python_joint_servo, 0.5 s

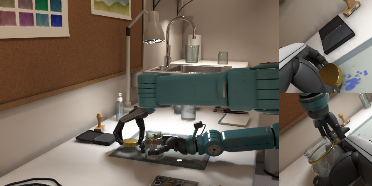R joints 62 -18 -69 43 17 0 103, 574 299 37, -8 97 -21, 100 9 0, 34, tips 15 21 123, 21 72 124, 4 68 124. L joints 97 30 -93 66 49 -84 98, 697 306 31, 0 0 -100, -56 -83 0, 51, tips 15 -15 124, 21 -82 126, 4 -80 125. Torso joints 160. Camera -363 756 424, 89 -41 -18, -41 -91 1
right.servo_j([1.083, -0.316, -1.196, 0.749, 0.298, -0.001, 1.790])
right.gripper.move(0.034)
right.move_thumb(0.015, 0.021, 0.123)
right.move_index(0.021, 0.072, 0.124)
right.move_middle(0.004, 0.068, 0.124)
left.servo_j([1.694, 0.529, -1.617, 1.160, 0.849, -1.470, 1.710])
left.gripper.move(0.051)
left.move_thumb(0.015, -0.015, 0.124)
left.move_index(0.021, -0.082, 0.126)
left.move_middle(0.004, -0.080, 0.125)
torso.move(0.160)

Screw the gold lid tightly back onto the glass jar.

right.servo_j([1.082, -0.314, -1.193, 0.758, 0.296, -0.008, 1.788])
right.gripper.move(0.019)
right.move_thumb(0.018, 0.052, 0.115)
right.move_index(0.020, 0.056, 0.121)
right.move_middle(0.005, 0.053, 0.116)
left.servo_j([1.865, 0.564, -1.601, 1.284, 0.956, -1.692, 1.765])
left.gripper.move(0.036)
left.move_thumb(0.015, -0.031, 0.122)
left.move_index(0.021, -0.073, 0.125)
left.move_middle(0.004, -0.071, 0.124)
torso.move(0.159)
